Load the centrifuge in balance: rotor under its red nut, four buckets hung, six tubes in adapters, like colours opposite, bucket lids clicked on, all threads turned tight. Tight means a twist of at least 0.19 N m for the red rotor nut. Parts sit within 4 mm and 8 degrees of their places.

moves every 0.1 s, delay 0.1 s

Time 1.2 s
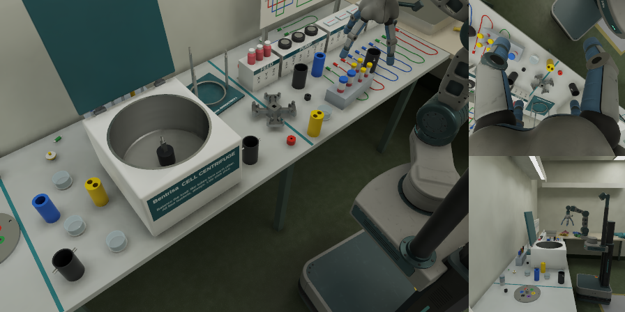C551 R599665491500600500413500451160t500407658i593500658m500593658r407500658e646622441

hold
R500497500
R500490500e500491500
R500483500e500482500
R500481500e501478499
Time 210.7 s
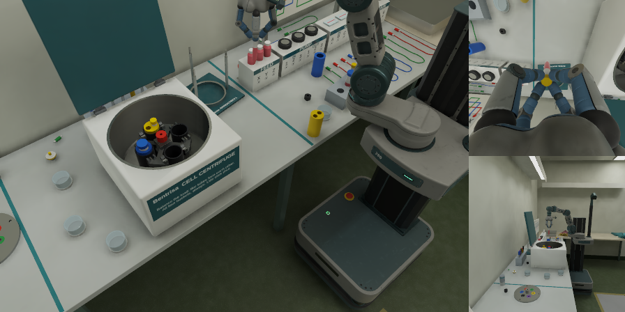C551 R513670515501600500400501503016t500481656i518500656m500516656r483500656e577619485

R496505499
R499502500500500501500
hold
hold
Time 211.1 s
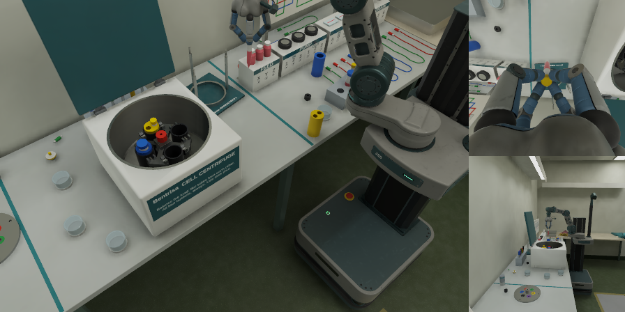C551 R510673514500600500400500503016t500481656i518500656m500516656r483500656e575620485

B502500500
B508500500
R500500499 B518500500
B530500501
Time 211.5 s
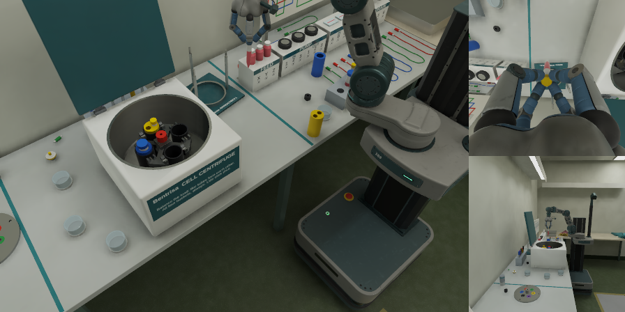C551 R510673513500600500400500503016t500481656i518500656m500516656r483500656e574620484

B540500501
B548500501
B555500501
B560500502
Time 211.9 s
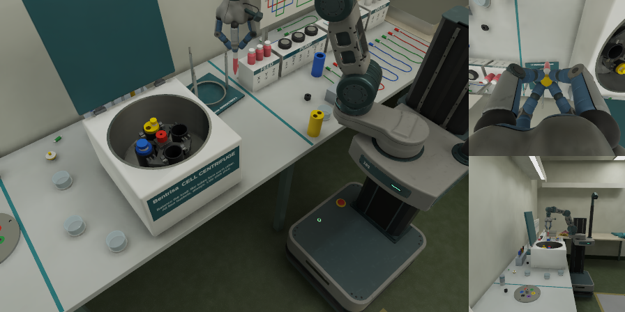C551 R494673500500600500400500503016t500481656i518500656m500516656r483500656e556620470

B563500502
B565500502
B565500501
B562500501
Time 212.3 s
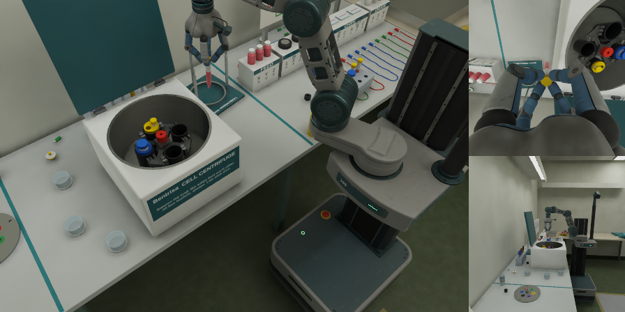C551 R474673485500600500400500502016t500481656i518500656m500516656r483500656e540620456

B557500501
B551500501
B544500501
B535500501
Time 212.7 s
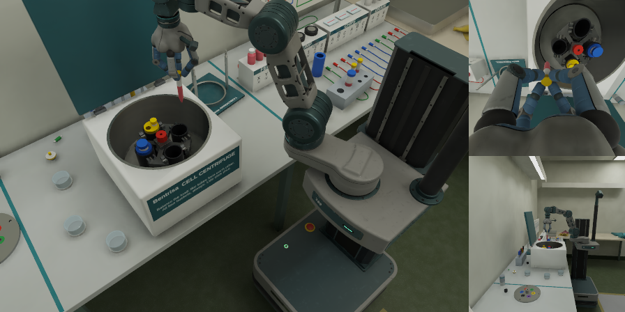C551 R454673468500600501400500502016t500481656i518500656m500516656r483500656e519620440

B524500501
B513500500
hold
hold
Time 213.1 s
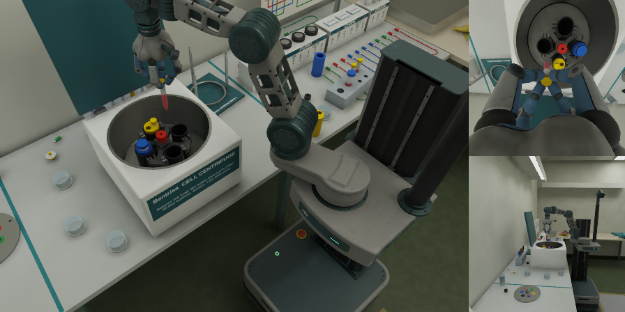C551 R445673460500600501400500502016t500481656i518500656m500516656r483500656e510620433

hold
hold
hold
hold
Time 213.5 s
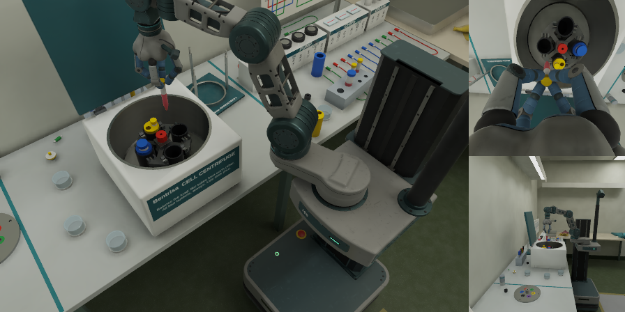C551 R445673461500600500400500502016t500481656i518500656m500516656r483500656e511620433

R497492499
R493487498
R483494495
R475504494500501500500
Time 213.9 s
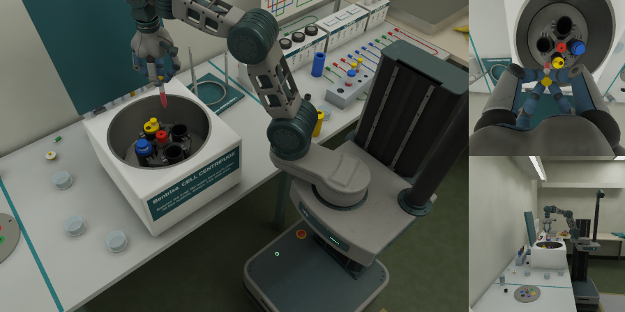C551 R444670460500600500400500502016t500481656i518500656m500516656r483500656e509621432

R471510493500502500500
R473512493
R478513495
R483516496
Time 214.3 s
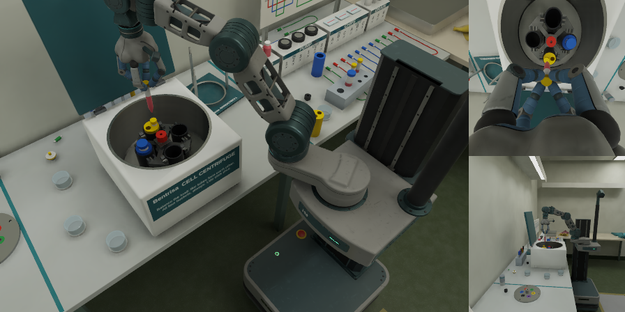C551 R433673457500600500400500503016t500481656i518500656m500516656r483500656e498627433

R490519498
R497520499
R500513500
hold
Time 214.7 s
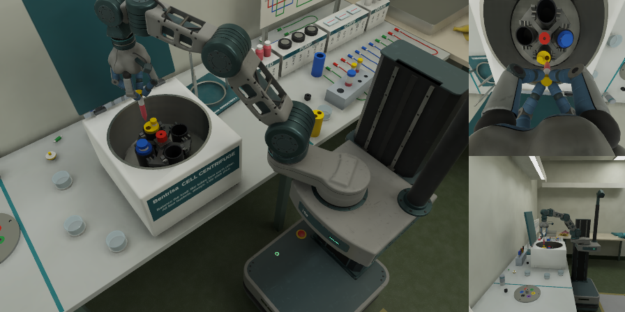C551 R428681456500600500400500503016t500481656i518500656m500516656r483500656e495629432

hold
hold
R500500500500501500500
R500500500i488500494m501490495
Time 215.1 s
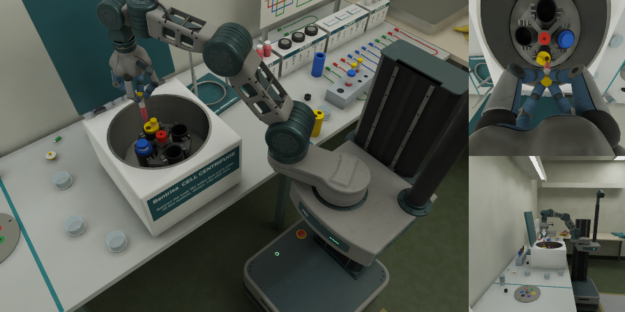C551 R428682456500600500400500504016t500481656i518500656m500516656r483500656e495629432

hold
hold
R502502499
R502506498
R502515499
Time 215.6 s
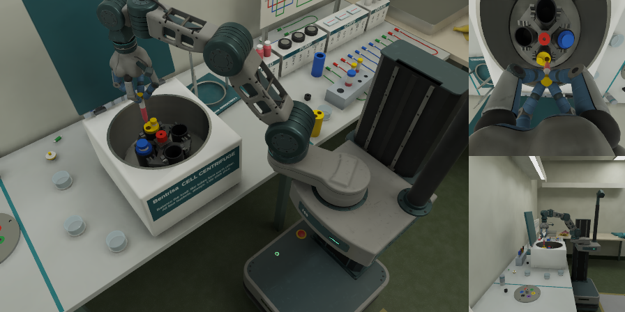C551 R428683456500600500400500504016t500481656i518500656m500516656r483500656e495628432

R501524500
R501530501
R500531500
R500531500
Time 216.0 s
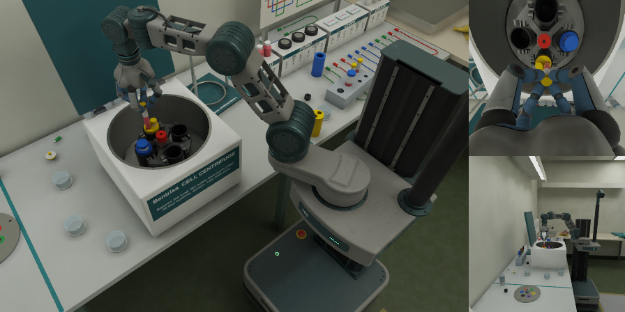C551 R429693456500600500400500504016t500481656i518500656m500516656r483500656e497627432

R499531500
R500528500
R500523500t500505498i491500496m501492496r508500496e499503505
R500513500t500502500i497500499m500497499r503500499
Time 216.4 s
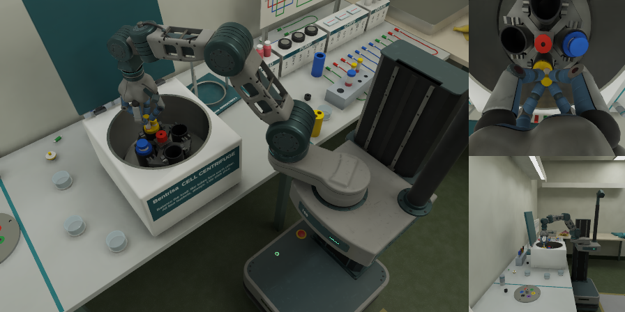C551 R429706456500600500400500504016t500481656i518500656m500516656r483500656e496628432

Rt500499500i501500500m500501500r499500500
Rt500497500i503500500m500503500r497500500
hold
hold
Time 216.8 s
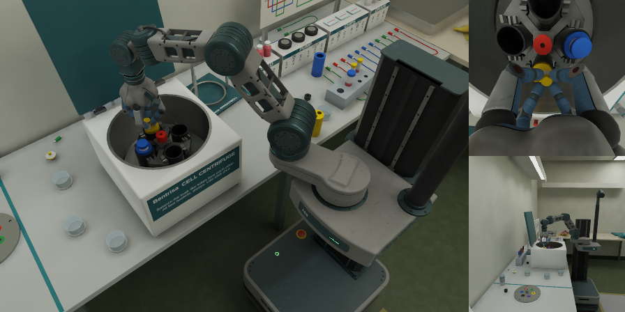C551 R428708456500600500400500504022t500478656i521500656m500519656r480500656e496629433

R500500500t500499500i502500500m500504500r497500500
Rt500498501i503500501m500505501r496500501
Rt500498501i503500501
Rt500498501i503500501m500503501r497500501
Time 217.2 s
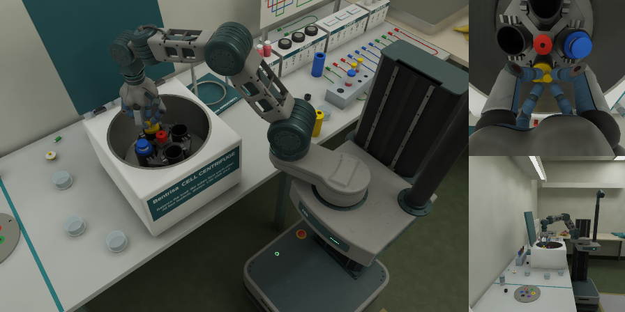C551 R428708456500600500400500504027t500477657i523500656m500523656r477500656e496629433

Ri502500501m500502501
Rt500499500
Rt500499500
R500498500
R500487500
R501476500t500494500i506500500m500507500r493500500
R506475501
